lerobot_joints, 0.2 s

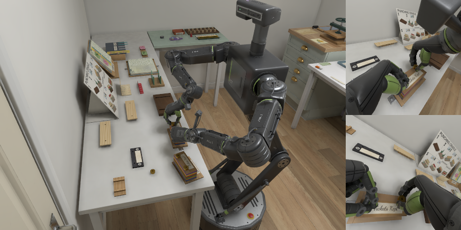R joints 81 20 -102 120 44 -102 123, 403 -46 82, 1 1 -100, 93 -37 0, 15, tips 17 29 124, 23 57 124, 6 60 125, -10 43 56, -22 42 51. L joints 79 53 -113 118 48 -10 79, 379 40 78, -28 -65 -71, -91 41 -2, 0, tips 17 -42 124, 24 -51 125, 6 -46 120, -10 -41 61, -22 -40 55. Torso joints 471. Base. Camera 636 999 927, -18 -78 -60, -98 21 1
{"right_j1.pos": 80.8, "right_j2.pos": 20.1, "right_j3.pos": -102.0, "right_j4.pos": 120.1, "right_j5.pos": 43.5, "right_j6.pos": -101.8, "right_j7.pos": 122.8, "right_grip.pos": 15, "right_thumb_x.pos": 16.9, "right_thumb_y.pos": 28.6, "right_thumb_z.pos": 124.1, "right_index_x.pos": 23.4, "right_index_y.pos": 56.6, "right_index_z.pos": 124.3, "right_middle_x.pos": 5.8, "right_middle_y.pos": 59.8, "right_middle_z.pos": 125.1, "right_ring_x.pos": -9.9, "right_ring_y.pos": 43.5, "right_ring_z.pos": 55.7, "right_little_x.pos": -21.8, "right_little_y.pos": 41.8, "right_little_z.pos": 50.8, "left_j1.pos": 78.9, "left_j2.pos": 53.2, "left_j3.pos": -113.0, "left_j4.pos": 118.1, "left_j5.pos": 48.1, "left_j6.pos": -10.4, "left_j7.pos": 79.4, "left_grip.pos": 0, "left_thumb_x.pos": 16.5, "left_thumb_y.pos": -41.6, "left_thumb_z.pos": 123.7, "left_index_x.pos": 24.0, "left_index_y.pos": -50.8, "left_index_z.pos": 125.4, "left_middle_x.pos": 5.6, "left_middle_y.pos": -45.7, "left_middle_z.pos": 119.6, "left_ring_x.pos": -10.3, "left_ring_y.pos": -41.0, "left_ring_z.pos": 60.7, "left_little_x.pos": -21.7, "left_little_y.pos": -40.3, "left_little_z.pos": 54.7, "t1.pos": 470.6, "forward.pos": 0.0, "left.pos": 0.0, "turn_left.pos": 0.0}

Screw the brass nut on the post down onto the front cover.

{"right_j1.pos": 80.8, "right_j2.pos": 19.8, "right_j3.pos": -101.8, "right_j4.pos": 119.6, "right_j5.pos": 44.1, "right_j6.pos": -102.2, "right_j7.pos": 122.9, "right_grip.pos": 0, "right_thumb_x.pos": 17.9, "right_thumb_y.pos": 41.9, "right_thumb_z.pos": 120.9, "right_index_x.pos": 22.4, "right_index_y.pos": 54.4, "right_index_z.pos": 123.7, "right_middle_x.pos": 5.8, "right_middle_y.pos": 52.8, "right_middle_z.pos": 121.8, "right_ring_x.pos": -10.1, "right_ring_y.pos": 43.7, "right_ring_z.pos": 55.5, "right_little_x.pos": -21.4, "right_little_y.pos": 41.6, "right_little_z.pos": 51.2, "left_j1.pos": 77.1, "left_j2.pos": 53.2, "left_j3.pos": -113.0, "left_j4.pos": 117.2, "left_j5.pos": 47.1, "left_j6.pos": -10.6, "left_j7.pos": 79.3, "left_grip.pos": 0, "left_thumb_x.pos": 15.6, "left_thumb_y.pos": -45.6, "left_thumb_z.pos": 122.4, "left_index_x.pos": 23.2, "left_index_y.pos": -48.8, "left_index_z.pos": 124.7, "left_middle_x.pos": 6.0, "left_middle_y.pos": -50.3, "left_middle_z.pos": 124.5, "left_ring_x.pos": -9.7, "left_ring_y.pos": -40.5, "left_ring_z.pos": 61.4, "left_little_x.pos": -21.3, "left_little_y.pos": -40.3, "left_little_z.pos": 54.5, "t1.pos": 470.3, "forward.pos": 0.0, "left.pos": 0.0, "turn_left.pos": 0.0}
